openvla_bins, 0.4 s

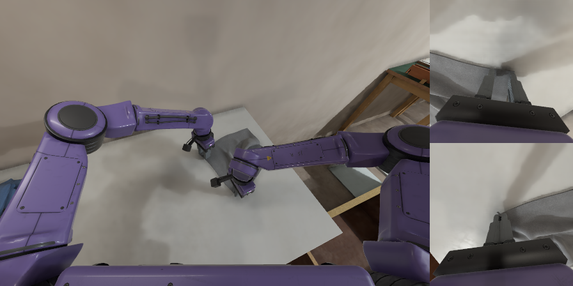R 86 183 604, 0 62 78, -45 -70 56, 4. L -49 46 730, 0 62 78, -66 -59 47, 32. Base. Head 0 52. Camera 1426, 0 -62 -78

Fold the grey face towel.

128 128 128 128 128 128 2 128 131 132 128 128 128 86 128 128 128 128 128
